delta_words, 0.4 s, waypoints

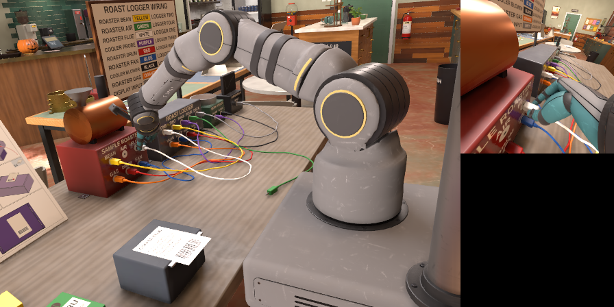R -284 350 978, -51 82 24, 43 0 90, 2, tips 12 29 104, 13 49 106, 5 38 53. Base. Camera 448, -3 37 93, 100 8 0

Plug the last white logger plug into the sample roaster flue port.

R left 13 away 3 tipaway 0 close 2t506526488i506473486m500500500 B500500500
